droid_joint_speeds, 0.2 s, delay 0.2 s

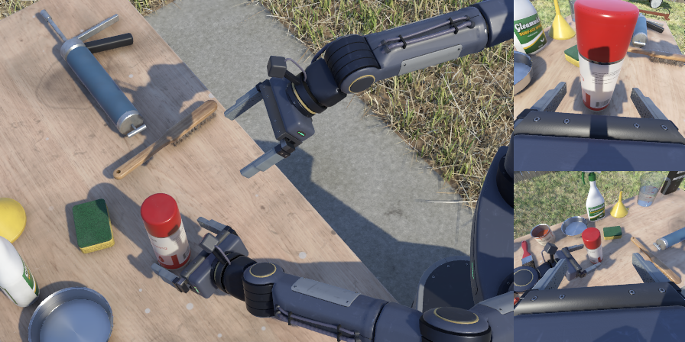R joints -54 36 -27 64 -10 39 10, 619 85 274, 75 32 -58, 40 -92 0, 110. L joints 26 44 34 78 18 12 -68, 725 187 69, 78 -46 -42, -51 -86 0, 110. Torso joints 406. Camera 417 773 1268, 14 -53 -83, -98 -17 -6

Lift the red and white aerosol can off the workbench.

[0.00, 0.00, 0.00, 0.00, 0.00, 0.00, 0.00, 0.00, -0.14, 0.16, -0.10, -0.22, -0.03, 0.04, 0.05, 0.36, 0.000]
